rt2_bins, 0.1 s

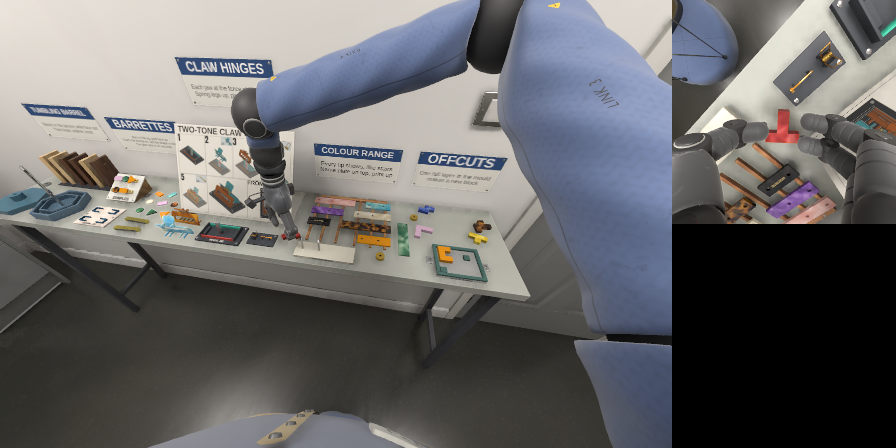R 608 249 39, 2 2 -100, 74 67 3, 35, tips 0 -29 158, 15 28 160, -15 28 160. Base. Camera 138 12 542, 71 11 -69, 15 -99 0

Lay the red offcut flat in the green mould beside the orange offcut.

0 128 128 128 128 128 128 200 128 130 128 128 127 128 128 126 128 128 128 128
